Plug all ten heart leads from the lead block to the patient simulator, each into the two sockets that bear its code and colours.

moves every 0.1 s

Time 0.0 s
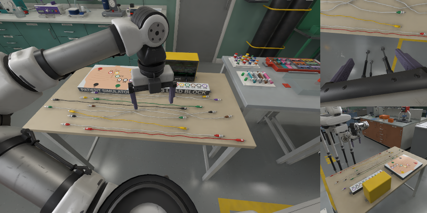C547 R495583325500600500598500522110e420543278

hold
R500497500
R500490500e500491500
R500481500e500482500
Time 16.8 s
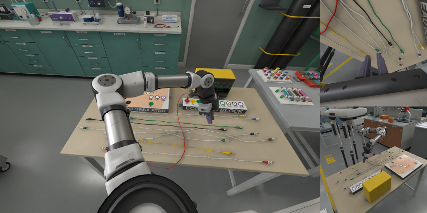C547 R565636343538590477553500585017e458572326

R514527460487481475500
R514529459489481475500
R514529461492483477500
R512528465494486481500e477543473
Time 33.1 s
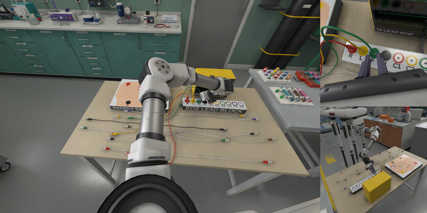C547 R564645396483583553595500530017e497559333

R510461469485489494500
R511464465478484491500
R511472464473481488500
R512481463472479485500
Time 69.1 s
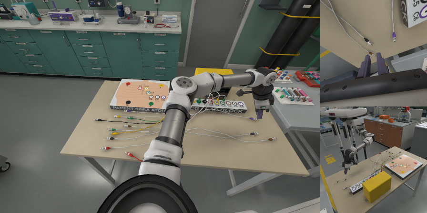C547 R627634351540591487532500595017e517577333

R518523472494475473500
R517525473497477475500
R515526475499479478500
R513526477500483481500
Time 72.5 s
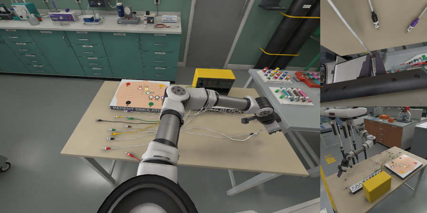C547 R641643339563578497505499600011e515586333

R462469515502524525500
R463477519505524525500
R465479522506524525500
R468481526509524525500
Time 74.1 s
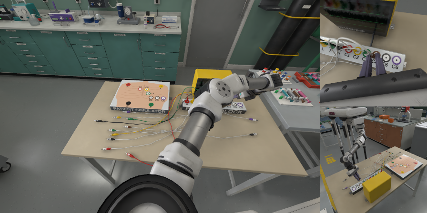C547 R611639395483583553595500532011e542570323

R501527507
R499514503
hold
hold
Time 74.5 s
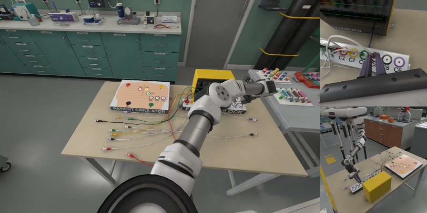C547 R611645396483582554596500529011e543575323

hold
hold
hold
R501503500
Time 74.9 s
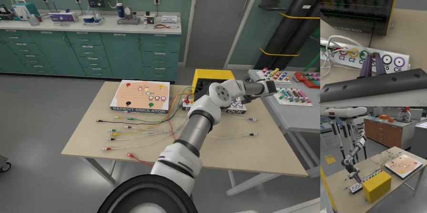C547 R611645396483582554596500530011e543575323

R501507500
R501512500
R500514500
R500518500
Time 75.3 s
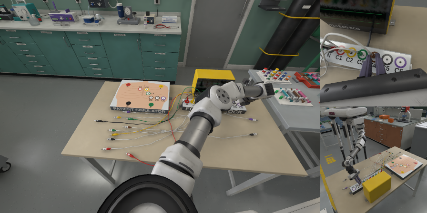C547 R611649396483582555596500530011e544577323

R500521500
R500520500
hold
R500507500
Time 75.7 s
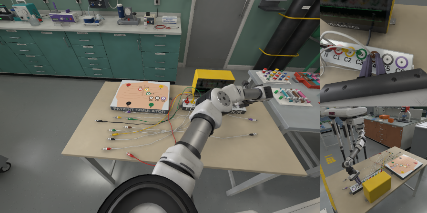C547 R611651396483581556595500530011e545579323

R500500500
R500498500
hold
hold
R500498500500500500510
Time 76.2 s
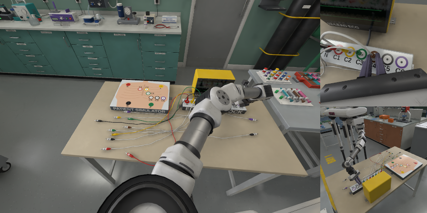C547 R611651396483582555596500529011e544578322

R500498500500500500506
hold
hold
hold
hold
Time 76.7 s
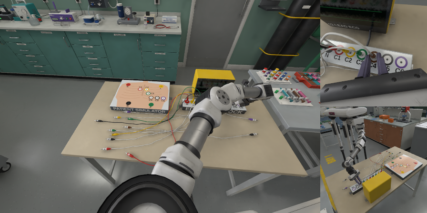C547 R611650396483582555596500529017e544578323

R501497497
R502490493
R505478485498498499500
R507467477494495498500
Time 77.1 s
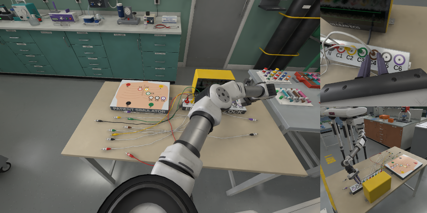C547 R612646393483583554595500530017e543575323

R509462470487489495500
R508466466481484492500
R507474464477480489500
R506482463476479487500
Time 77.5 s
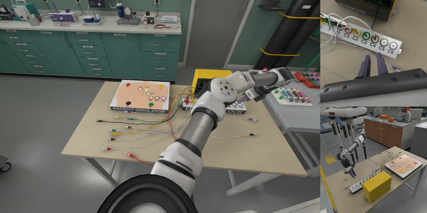C547 R615633380484594531587499549017e544569322

R505489463476478485500
R504493464477477483500
R503497466479477481500
R503501468480477479500
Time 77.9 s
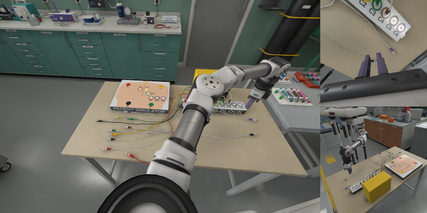C547 R617630365503600498568499573017e534569327

R502506469482477477500
R502511471484476476500
R501517474486476474500
R501523477488476473500
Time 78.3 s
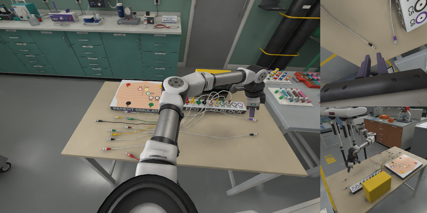C547 R618634353538591483541499591017e510578335

R500528480491476473500
R500533482493477473500
R500535485495479475500
R500534488497481478500
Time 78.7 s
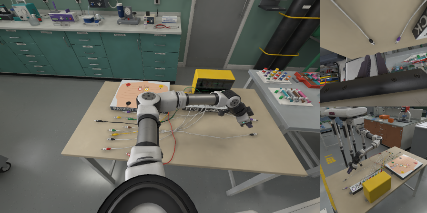C547 R618645346569572491514499599017e488595333

R500529491499485484500
R500522493500490491500
R500513497500495497500
R500506499
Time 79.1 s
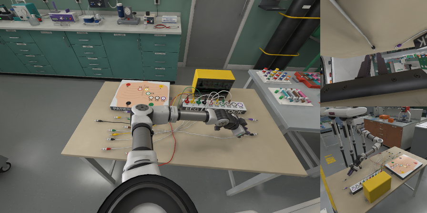C547 R618656342582557504496500600017e482606330

R500502501500499500500
hold
hold
R509502501500499501500
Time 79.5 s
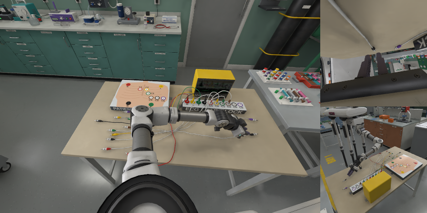C547 R618656342582557504495500600017e482607329

R519504501500498501500
R529508501500497500500
R532512502500496500500
R525516502500496500500
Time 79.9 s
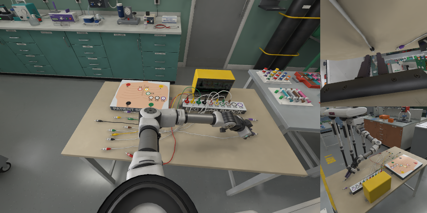C547 R628659343582557507491500600017e492611329

R514516501
R505512501
R502508500500500500483
hold
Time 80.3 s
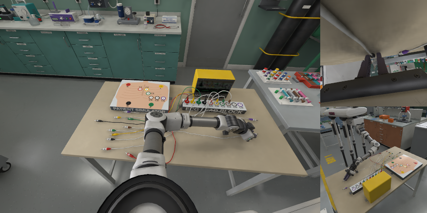C547 R632664343581557509489500599017e496615328

hold
hold
hold
hold
R500493499499501501500
